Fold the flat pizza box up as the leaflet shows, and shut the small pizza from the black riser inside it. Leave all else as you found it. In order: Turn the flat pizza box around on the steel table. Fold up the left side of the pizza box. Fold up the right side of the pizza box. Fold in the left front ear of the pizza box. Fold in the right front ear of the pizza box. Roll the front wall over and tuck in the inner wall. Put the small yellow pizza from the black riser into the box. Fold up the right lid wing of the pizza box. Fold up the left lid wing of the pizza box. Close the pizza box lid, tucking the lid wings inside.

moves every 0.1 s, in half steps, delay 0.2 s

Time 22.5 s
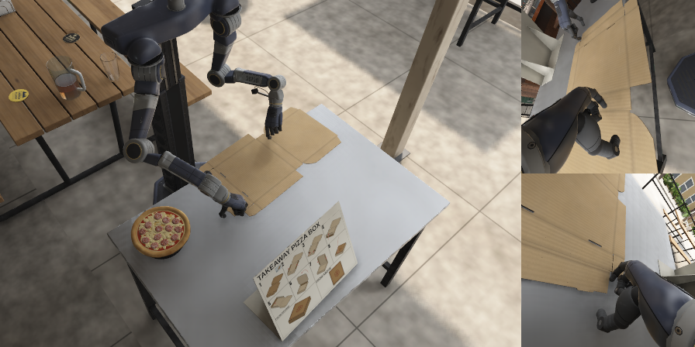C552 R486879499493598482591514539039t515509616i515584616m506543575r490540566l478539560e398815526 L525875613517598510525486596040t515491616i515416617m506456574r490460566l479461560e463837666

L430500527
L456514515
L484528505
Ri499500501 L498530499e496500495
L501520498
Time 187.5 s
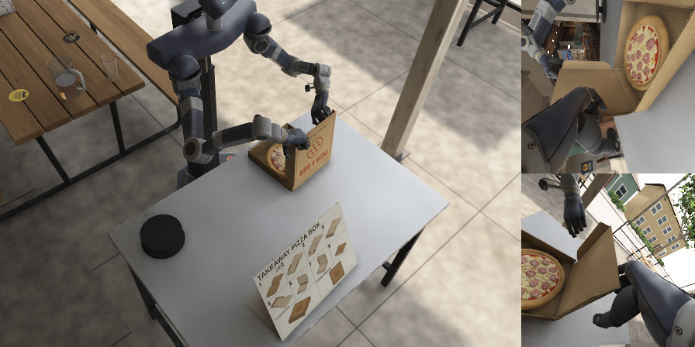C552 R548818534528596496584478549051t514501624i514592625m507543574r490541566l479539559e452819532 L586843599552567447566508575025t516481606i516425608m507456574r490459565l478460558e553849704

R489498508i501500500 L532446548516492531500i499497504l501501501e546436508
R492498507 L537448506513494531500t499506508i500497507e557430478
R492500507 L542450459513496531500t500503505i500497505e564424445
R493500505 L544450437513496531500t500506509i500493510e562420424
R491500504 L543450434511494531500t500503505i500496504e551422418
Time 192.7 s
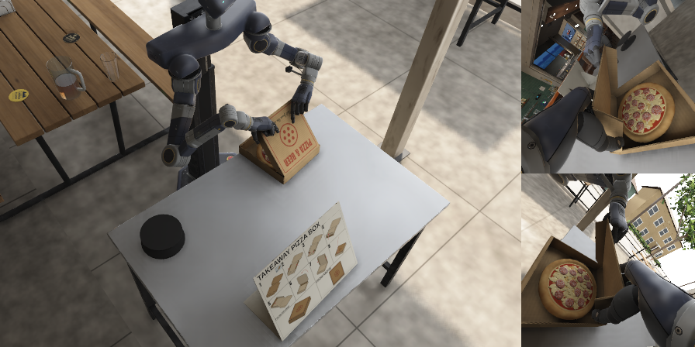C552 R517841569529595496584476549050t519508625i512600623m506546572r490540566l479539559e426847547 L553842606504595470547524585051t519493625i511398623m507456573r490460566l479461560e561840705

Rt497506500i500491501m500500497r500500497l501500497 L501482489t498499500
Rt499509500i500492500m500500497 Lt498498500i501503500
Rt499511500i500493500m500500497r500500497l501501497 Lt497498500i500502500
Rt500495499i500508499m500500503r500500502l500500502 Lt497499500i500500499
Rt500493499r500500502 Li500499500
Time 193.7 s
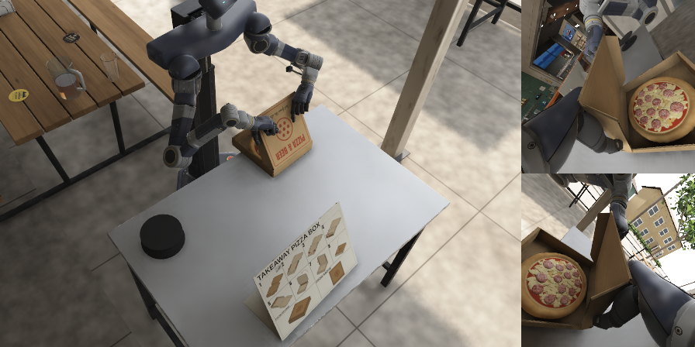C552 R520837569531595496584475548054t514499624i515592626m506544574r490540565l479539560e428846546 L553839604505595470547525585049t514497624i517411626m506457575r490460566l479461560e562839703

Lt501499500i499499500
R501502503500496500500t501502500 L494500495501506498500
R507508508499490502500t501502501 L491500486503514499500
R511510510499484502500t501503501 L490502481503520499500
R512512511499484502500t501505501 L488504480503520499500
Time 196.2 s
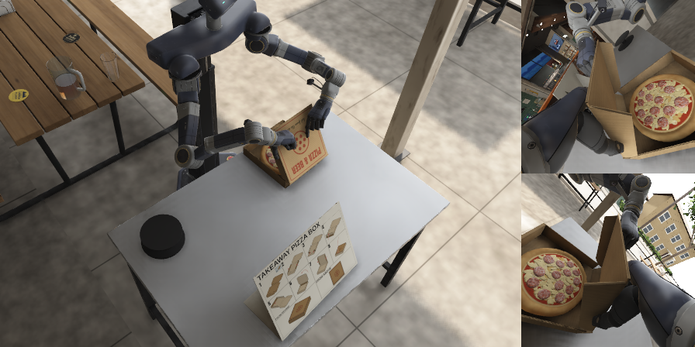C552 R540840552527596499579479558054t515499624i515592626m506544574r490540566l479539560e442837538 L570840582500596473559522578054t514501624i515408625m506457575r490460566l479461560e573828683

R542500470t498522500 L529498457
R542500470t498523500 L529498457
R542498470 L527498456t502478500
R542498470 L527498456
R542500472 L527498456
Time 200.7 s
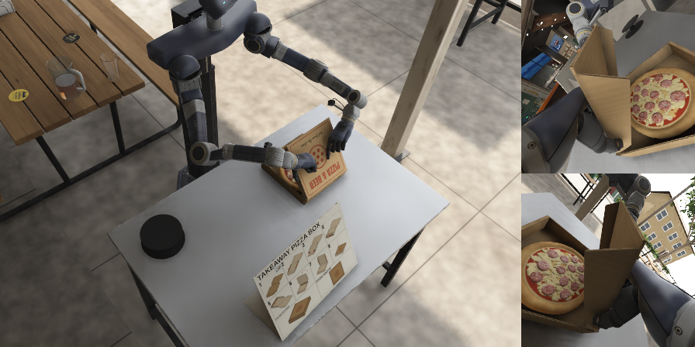C552 R559849532528596498580478555054t514500624i515594625m506544574r490540566l479539560e457830538 L590849561500596472561523576048t515496624i514410625m506457575r490460566l479461560e574821659

R494512520t502517500e492508503 L482512509
Ri501498500 Lt499489501i502498501
Rt503517501 Lt500489501
Rt504517501i501497501 Lt500489501
Lt501490501i502498500
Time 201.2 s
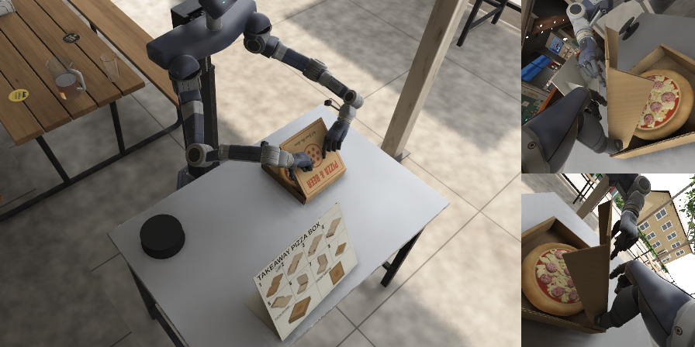C552 R556852535528596497581478555054t512500624i515594625m506544574r490540566l479539560e452834539 L587852564499596471562523575051t514498624i515407626m506457575r490460566l479461560e573824664

R499504515t504518501 L487506503t501491500i501504500m501500499
R491514522i500497501 L479516510t501484500i501513501m501500497r500500498l500500498
R486522527 L477524515t501475499i501522500r500500497
R486526527t504518500i500497500 L479528518m500500497l501500497
R491522522 L482524513t500478500i501513500m500500497r500500497l501499497
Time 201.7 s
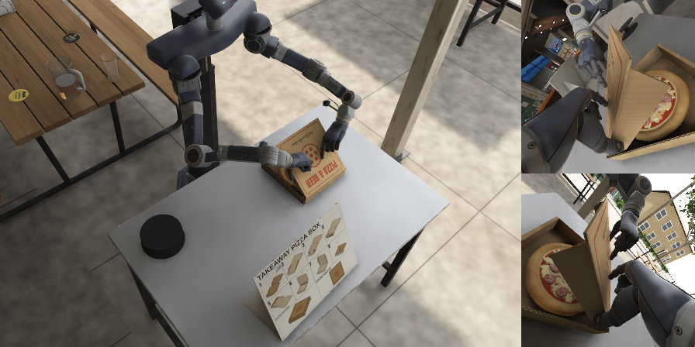C552 R554854537528596497581478555052t514501624i515593626m506544574r490540566l479539560e451836539 L585854565499596471562523575052t516500624i515410626m506457573r490460565l479461559e573826665

L487514504t499485500i501504500m500500497r500500497
Lt500490500i502500500m500500497l500500498
Lt500492500i502497500m500500497r500500497l500500498
Lt500494500i502495500m500500497l500500498
Lt500495500i501494500m500499498r500499499l500499499
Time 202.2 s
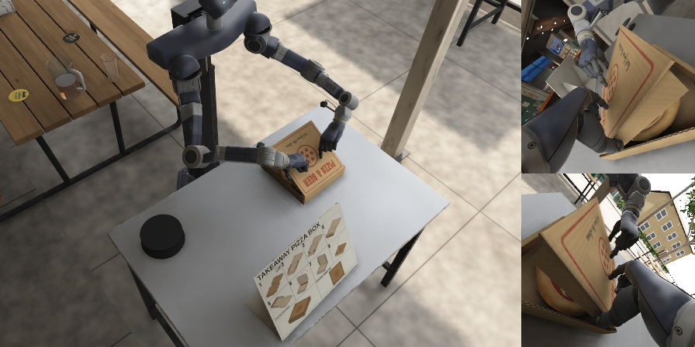C552 R552858539528596497580478555051t515502624i515592625m506544574r490540566l479539560e448839541 L583858568499596471562524575047t515498624i514416626m506457568r490460561l479461555e572830669

Lt500495501i501495500m500499500r499498500l500499500
Lm500500502r499499502l500500502
R503498508i501499500 L496502500t501495501i501497500m500500503
R494500503t503515500 L501504507t501489501i500502500m500500503r500500502l500501502
R483500498 L505504516t502482501i501509501m500500501
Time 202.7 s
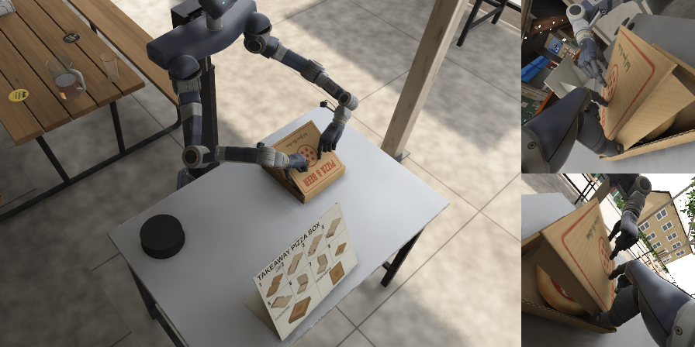C552 R552858539528596497580478555050t516503624i515592625m506544574r490540566l479539560e448839541 L583858567499596472562523575056t514503624i515409626m506456567r490459560l478460554e572829668

R476500494t502512501 L508504520t502474500i501519500m500500498r500499499l501499499
R476504494500502500500t501507501 L507506522t502476499i501520500m500500497r500499497l501499498
R478516502t500503501i500498501 L500518522t501484500i501513500m500500497
R482528509500500500500t500499500i499500500 L491532518503502499500t500495498i501504500m500500497r500499497l500499498
R486534511t499493499 L486540513t500502498i501497500m500500497r500499497l500499498
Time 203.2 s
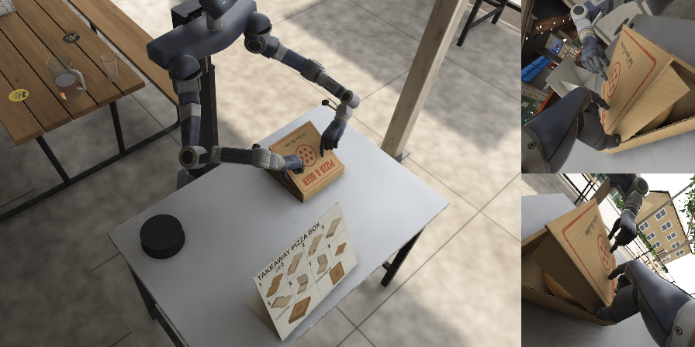C552 R548859538529596497581477554039t518514625i516591625m506544574r490540566l479539560e445841542 L585859572499596471562523575033t515486625i514420626m506456567r490458560l479459554e572830671

R488536510t498489499i500501500e487514511 L487542511t500505498i501495500m500499498e493516510
R492534507t497490499i500501500 L490538511t500506499i501494500m500499500r499500500
R495526504t498493499 L494530508t500513501i501489499m500500507r500502506l501502505
R496516503 L494522503t501513502i501489499
R497508501 L497512501t501509502i501490499m500500506
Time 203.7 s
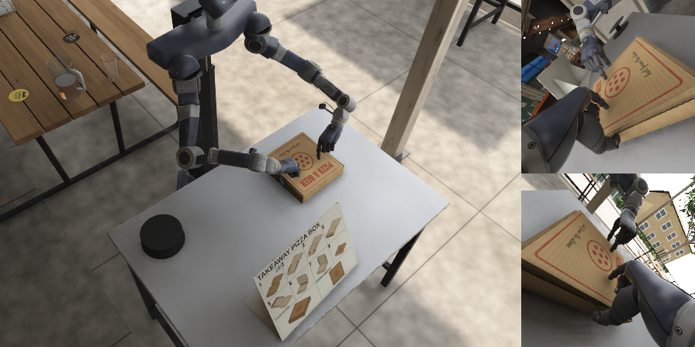C552 R545868540529596498581477555049t516504625i515592625m506544574r490540566l479539560e441846546 L583868574499596472563523575039t514489623i514415626m506455564r490458557l478458552e570835674

Lt500503501m500500505r500500502l500500502
Lt500499500i501498499r500500502l500500502
Lr500500502
Ri501498500 Li501501500r500500502l500500502
R499496502 L499494502i501502501r500500502
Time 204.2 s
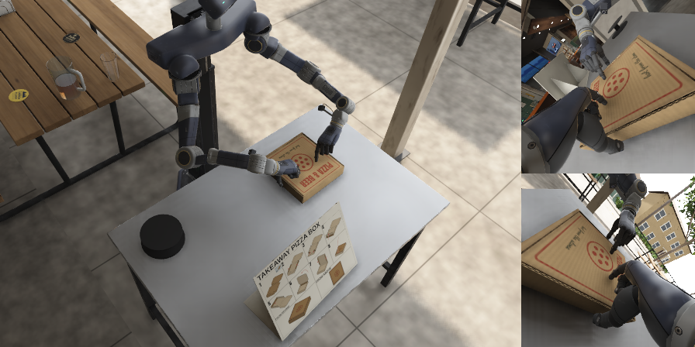C552 R545870540529596498580477555052t515501624i514593625m506544574r490540566l479539560e440847547 L583870575499596472563523575054t515499625i515404625m506456574r490460564l479460558e569836674

R499460502 L499458502i501503501
R496418500t500498500i501500500 L500418504t500502500i500502501
R478404500499502502500i500502500e499460468 L502406522501500498500e523460512
R460412499498502504500e486462470 L505412539504498497500t500503500i499498500e523460525
R453418500497502505500t500498500i499503500 L506416546505498496500e520460526
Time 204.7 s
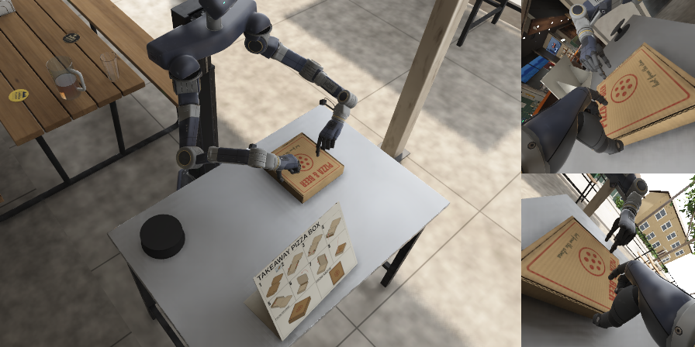C552 R544858540529596497581477555052t515501624i516592625m506544574r490540566l479539560e441844544 L583859575499596472563522575054t515500624i516406625m506456574r490460566l479460560e571833674

R453418500497502505500t500498500 L506418546505498496500t500503500i499497500
R453418496497502505500t500497500i500503500 L506420546504498497500i500498500
R453420496497502505500 L506420546504498497500t500503500i500497500
R452420498497502505500t500497500i500503500 L508418545506500497500e516450517
R455426499497504505500 L507424542506500497500e514450516
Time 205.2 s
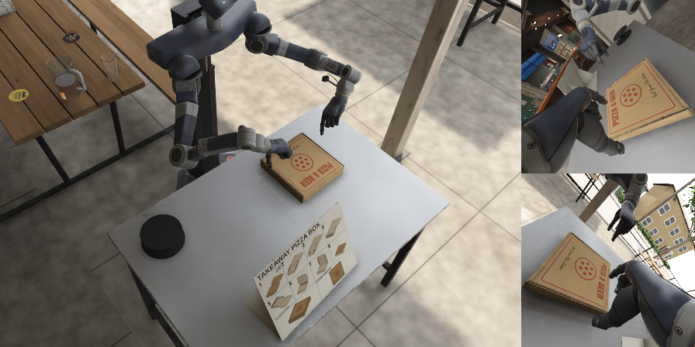C552 R531836539524597494583483553058t515497624i515596625m506544574r490540566l479539560e437834537 L585836587503597475562517577060t515504624i515402625m506456574r490460566l479460560e576823682

R473454500498502504500 L502454526
R490484502 L499484511
hold
hold
hold
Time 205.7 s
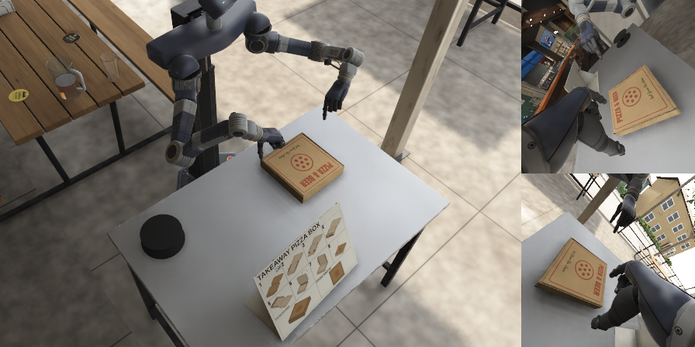C552 R524823539521597492584486552062t515495624i515599625m506544574r490540566l479539560e435826532 L587824595505598479562514577062t515505624i515400625m506456574r490460566l479460560e578814685

hold
hold
L497500501
hold
hold
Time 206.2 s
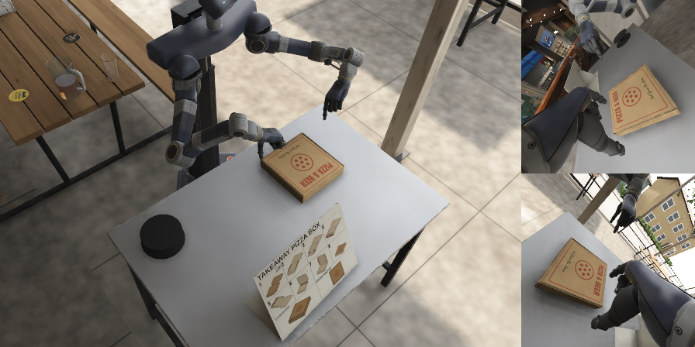C552 R524824539521597492584486552062t515495624i515599625m506544574r490540566l479539560e435826532 L587824595505598479562514577062t515505624i515400625m506456574r490460566l479460560e578814685

hold
hold
hold
hold
hold
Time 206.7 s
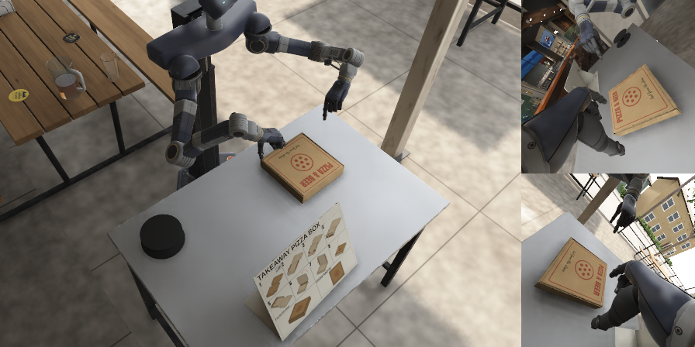C552 R524824538521597492584486552062t515495624i515599625m506544574r490540566l479539560e435826532 L587824594505598479562514577062t515505624i515400625m506456574r490460566l479460560e578814685

done
